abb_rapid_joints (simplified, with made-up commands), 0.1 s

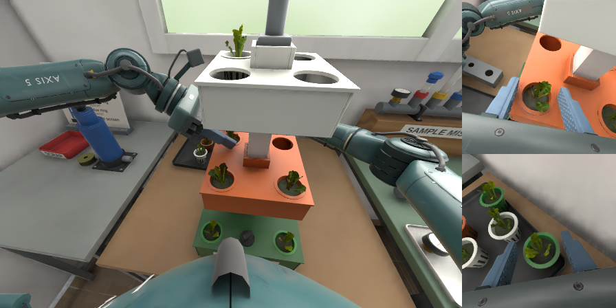R joints 77 24 -85 60 -86 34 -18, 698 -67 69, 53 55 -64, 72 -70 0, 61. L joints 106 45 -95 112 -47 44 -39, 407 1 259, -3 -81 -58, -100 4 0, 56. Torso joints 262. Base. Head 0 42. Camera 113 0 466, 74 0 -67, 0 -100 0
T_ROB_R: MoveAbsJ [76.6,24.2,-85.2,59.6,-85.9,34.3,-18.4], v10, fine, tool0;
T_ROB_R: g_MoveTo 61.0;
T_ROB_L: MoveAbsJ [106.0,45.5,-95.5,111.8,-46.7,44.4,-39.1], v10, fine, tool0;
T_ROB_L: g_MoveTo 55.6;
Set_torso [262.2];
Set_base [0.0,0.0,0.0];
Set_head [-0.1,42.3];

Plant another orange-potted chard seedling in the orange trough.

T_ROB_R: MoveAbsJ [76.2,24.1,-85.2,59.3,-85.9,34.1,-18.8], v30, fine, tool0;
T_ROB_R: g_MoveTo 50.0;
T_ROB_L: MoveAbsJ [106.1,45.4,-95.4,111.7,-46.7,44.5,-39.1], v10, fine, tool0;
T_ROB_L: g_MoveTo 61.3;
Set_base [-0.1,-0.2,0.0];
Set_head [-0.1,42.2];
